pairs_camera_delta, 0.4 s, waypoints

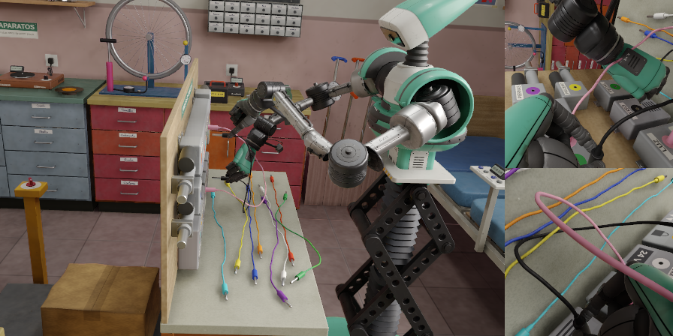R -83 34 1731, -72 49 49, 2 72 -69, 4, tips 16 33 124, 16 58 126, 6 45 64, -11 43 57, -22 42 52. L -65 -108 1541, -70 67 25, -8 27 -96, 2, tips 16 -34 125, 16 -59 126, 7 -44 64, -10 -42 57, -22 -42 52. Base. Camera 1590, 6 -93 -36

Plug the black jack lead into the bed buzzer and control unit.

R: position x=-8 y=-2 z=+3 rotation rx=+0.1 ry=-0.5 rz=-1.2 grip=-4 thumb thumb_x=+1 thumb_y=+7 thumb_z=-2 index index_x=+1 index_y=-8 index_z=-2 middle middle_x=+0 middle_y=+0 middle_z=+0 ring ring_x=+0 ring_y=+0 ring_z=-1 little little_x=+0 little_y=-1 little_z=+0 | L: position x=-9 y=+3 z=-5 rotation rx=+0.1 ry=-0.1 rz=-0.3 grip=-2 thumb thumb_x=+1 thumb_y=-9 thumb_z=-3 index index_x=+1 index_y=+8 index_z=-2 middle middle_x=+0 middle_y=+0 middle_z=+0 ring ring_x=+0 ring_y=+0 ring_z=+0 little little_x=+0 little_y=+0 little_z=+0 | base forward=+1 left=+0 turn_left=+0.0
